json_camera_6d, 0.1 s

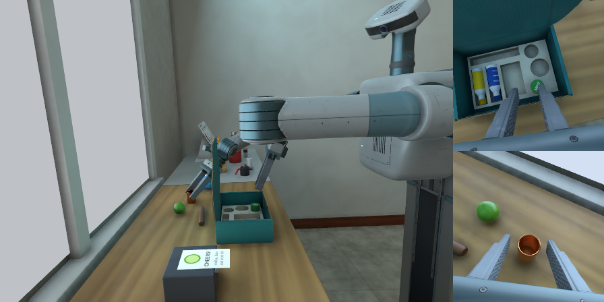R -154 185 1173, -62 77 -12, -37 -15 92, 66. L 117 119 966, -33 92 21, 10 -19 98, 35. Base. Camera 1248, -5 -98 -18
{"right": {"position": [-0.154, 0.185, 1.173], "rotation": [-0.691, -0.615, -0.380, -0.370, -0.151, 0.917], "gripper": 0.066}, "left": {"position": [0.117, 0.119, 0.966], "rotation": [-0.938, -0.345, 0.034, 0.103, -0.186, 0.977], "gripper": 0.035}, "base": [0.000, 0.000, 0.000]}

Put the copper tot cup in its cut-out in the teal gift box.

{"right": {"position": [-0.155, 0.185, 1.173], "rotation": [-0.690, -0.615, -0.381, -0.372, -0.150, 0.916], "gripper": 0.061}, "left": {"position": [0.116, 0.120, 0.966], "rotation": [-0.938, -0.344, 0.034, 0.103, -0.186, 0.977], "gripper": 0.035}, "base": [0.000, 0.000, 0.000]}
